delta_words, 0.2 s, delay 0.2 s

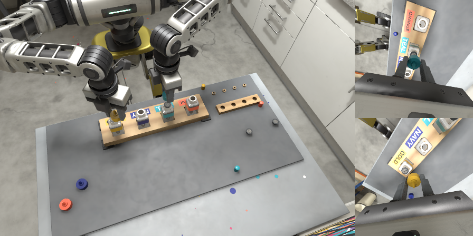R -171 595 378, 1 100 0, 96 -1 -29, 32. L -19 594 455, 0 100 0, 36 0 -93, 32. Base. Camera 763, 2 85 53, 100 -2 0

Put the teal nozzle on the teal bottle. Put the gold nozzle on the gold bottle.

R left 21 up 5 away 17 ccw 51 close 10 L left 2 down 1 ccw 2 close 10 B500500500
